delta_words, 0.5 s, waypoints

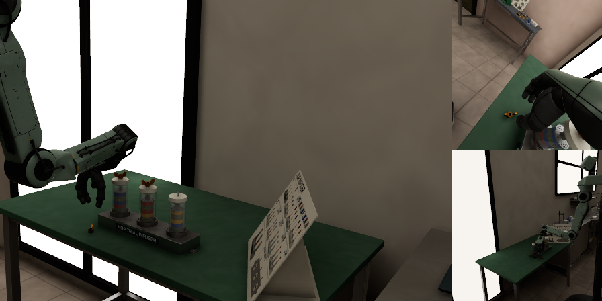R -416 546 1522, 0 100 -1, -83 0 56, 42, tips 19 25 149, 31 87 150, 8 87 149, -13 49 80. Base. Camera 660, 1 23 97, 100 -5 0

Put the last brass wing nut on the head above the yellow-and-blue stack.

R left 6 down 67 ccw 9 open 1t500500500i500500500m500500500r500500500
